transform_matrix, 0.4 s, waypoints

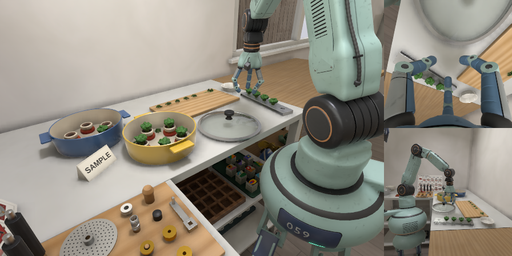R -325 -328 112, -4 -4 -100, -26 -97 5, 53, tips 0 -34 146, 30 17 147, -30 17 147. Base. Camera 481 -28 395, -71 -52 -48, -57 82 -4
matrix: 0.966 -0.255 -0.035 -0.325 -0.257 -0.966 -0.040 -0.328 -0.024 0.048 -0.999 0.112; gripper: 0.053; thumb: 0.000 -0.034 0.146; index: 0.030 0.017 0.147; middle: -0.030 0.017 0.147
base: 0.000 0.000 0.000

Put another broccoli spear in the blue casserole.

matrix: 0.989 -0.137 -0.051 -0.433 -0.139 -0.990 -0.031 -0.249 -0.046 0.037 -0.998 0.086; gripper: 0.052; index: 0.029 0.017 0.147
